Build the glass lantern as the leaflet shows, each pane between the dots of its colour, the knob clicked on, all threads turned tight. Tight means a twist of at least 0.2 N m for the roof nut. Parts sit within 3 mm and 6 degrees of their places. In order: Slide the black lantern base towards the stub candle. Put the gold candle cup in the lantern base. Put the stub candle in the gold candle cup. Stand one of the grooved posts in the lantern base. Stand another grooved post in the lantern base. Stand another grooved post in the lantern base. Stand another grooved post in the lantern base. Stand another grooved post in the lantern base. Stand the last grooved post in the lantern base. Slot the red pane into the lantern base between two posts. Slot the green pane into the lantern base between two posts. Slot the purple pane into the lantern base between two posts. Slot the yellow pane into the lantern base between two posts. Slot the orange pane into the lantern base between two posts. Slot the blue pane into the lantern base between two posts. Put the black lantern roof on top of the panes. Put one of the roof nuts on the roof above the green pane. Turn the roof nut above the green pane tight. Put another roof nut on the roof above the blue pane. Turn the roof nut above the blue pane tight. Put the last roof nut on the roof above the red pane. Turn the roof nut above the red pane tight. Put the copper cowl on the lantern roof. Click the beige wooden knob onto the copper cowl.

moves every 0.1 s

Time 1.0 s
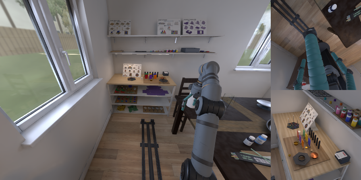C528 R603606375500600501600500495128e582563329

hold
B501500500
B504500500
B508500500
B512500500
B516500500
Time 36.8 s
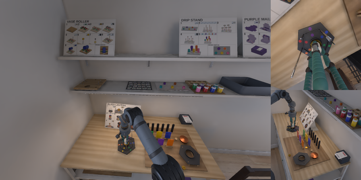C528 R477711388500600502600500503036e498596351

R500504500
R500505500
R500505500
R500505500
R500505500
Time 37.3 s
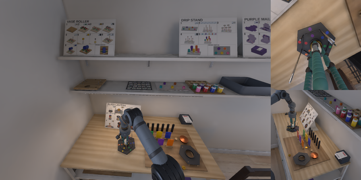C528 R477714388500600502600500503036e498598351

R500505500
R500504500
R500503500
R500500500
hold
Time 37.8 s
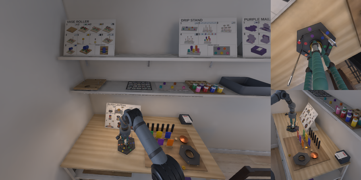C528 R477715388500600502600500503036e498599352

hold
hold
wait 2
R500500500500500500512
hold
hold
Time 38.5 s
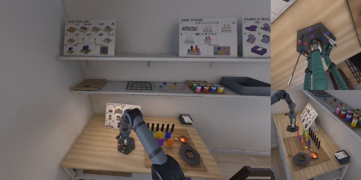C528 R477715388500600502600500503046e498599352

hold
hold
hold
R500488500
R500475500
R500462500
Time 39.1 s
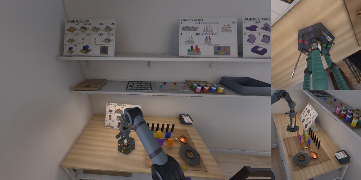C528 R477710388499600502600501503049e499595350

R500453500500500500522
R501449501499503500500
R505451503499506499500
R520464510499511499500
R535479518499516500500
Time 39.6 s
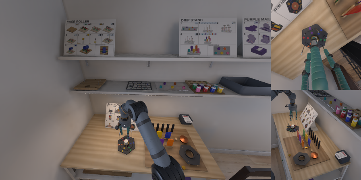C528 R479686389499600503600501497067e504580345

R545492523499517501500
R547499525499516501500
R547502525499516500500
R547503524500516500500
R543505522500515500500
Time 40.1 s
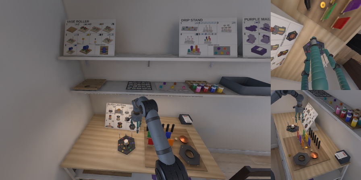C528 R505684403499600501593501463071e520583352

R539508520500514500500
R531508516500511500500
R523507513501508500500
R516505509501506500500
R510503505
